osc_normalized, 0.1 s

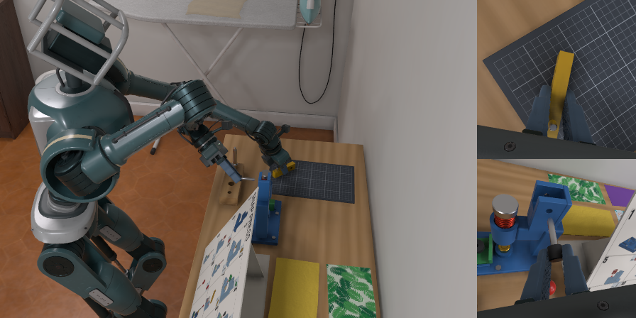R 438 -57 206, 60 -52 -62, -21 -84 50, 15. L 630 191 22, 36 19 -91, 48 -88 0, 15. Base. Camera 297 -1214 1173, 10 79 -61, 99 -12 1

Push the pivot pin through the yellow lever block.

[-0.012, -0.002, 0.009, 0.000, 0.000, 0.000, 1.00, 0.000, 0.000, 0.006, 0.000, 0.000, 0.000, 1.00, 0.000, 0.000, 0.000]
